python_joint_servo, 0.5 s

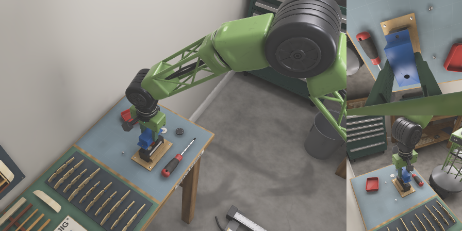R joints 1 42 93 0 45 -78, 916 -10 965, 0 0 -100, 97 -23 0, 37. Torso joints 641. Base. Camera 599 541 1886, 24 -57 -79, -93 -37 -1
arm.servo_j([0.012, 0.738, 1.622, 0.001, 0.777, -1.356])
arm.gripper.move(0.037)
torso.move(0.641)
base.move(0.000, 0.000, 0.000)

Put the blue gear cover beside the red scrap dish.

arm.servo_j([0.016, 0.820, 1.427, 0.001, 0.893, -1.359])
arm.gripper.move(0.000)
